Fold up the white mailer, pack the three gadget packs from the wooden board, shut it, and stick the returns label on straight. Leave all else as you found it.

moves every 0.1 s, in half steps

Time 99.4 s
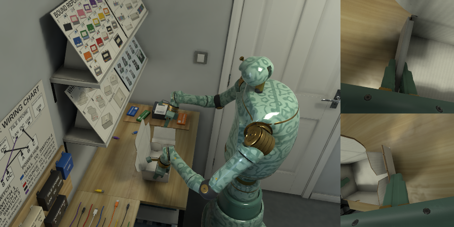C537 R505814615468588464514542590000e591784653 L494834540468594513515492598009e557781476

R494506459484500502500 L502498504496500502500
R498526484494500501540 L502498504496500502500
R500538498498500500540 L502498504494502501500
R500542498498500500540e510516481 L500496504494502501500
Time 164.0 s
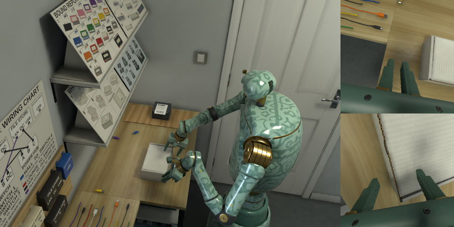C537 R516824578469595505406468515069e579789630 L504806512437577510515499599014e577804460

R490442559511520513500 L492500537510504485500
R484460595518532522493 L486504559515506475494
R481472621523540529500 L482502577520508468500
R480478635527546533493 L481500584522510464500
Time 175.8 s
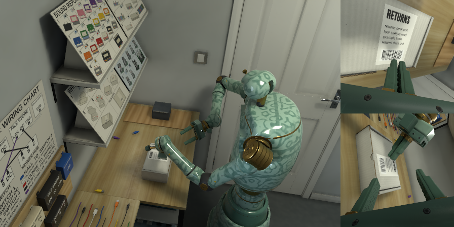C537 R532802583415531457463407506069e597759672 L507813567505583555513445582018e560797501

L513430417500500500540
L514434403500500500526
L514438405500502498527e476486409
L512450423e480482423
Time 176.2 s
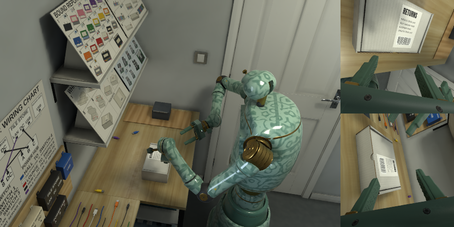C537 R532802583415531457463407506069e597759672 L510800548505583555513445582070e556796484

L510466447
L505482472
L501492490
hold
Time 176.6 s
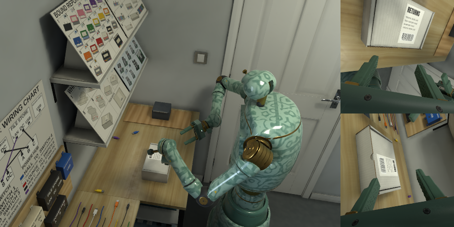C537 R532802583415531457463407506069e597759672 L511797543506583555513445582070e554794476

hold
hold
hold
hold
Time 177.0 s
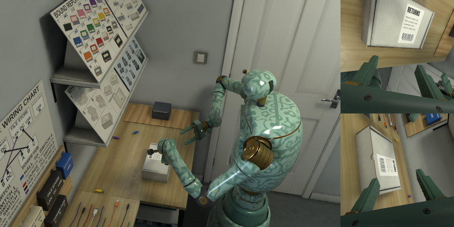C537 R532802583415531457463407506069e597759672 L511797543506583555513445582070e554794476

hold
hold
hold
hold
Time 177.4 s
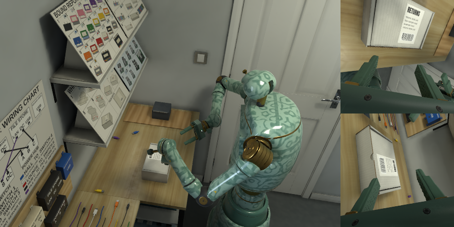C537 R532802583415531457463407506069e597759672 L511797543506583555513445582070e554794476

done
